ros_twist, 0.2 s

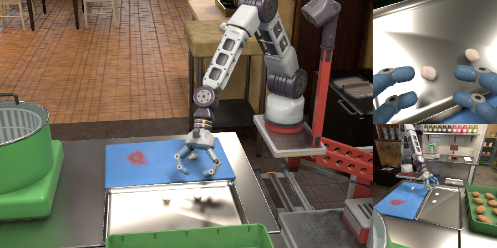R 726 490 974, 22 57 -79, 94 -35 0, 46, tips 18 -31 131, 18 31 131, -18 31 131, -18 -31 130. Camera 899 1768 1776, -10 -90 -43, -99 12 -1

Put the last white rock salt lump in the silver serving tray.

twist: {linear: {x: -0.017, y: -0.226, z: 0.014}, angular: {x: -0.03, y: -0.01, z: -0.23}}
gripper: {position: 0.046}
thumb: {thumb_x: 0.000, thumb_y: 0.000, thumb_z: 0.000}
index: {index_x: 0.000, index_y: 0.000, index_z: 0.000}
middle: {middle_x: 0.000, middle_y: 0.000, middle_z: 0.000}
ring: {ring_x: 0.000, ring_y: 0.000, ring_z: 0.000}
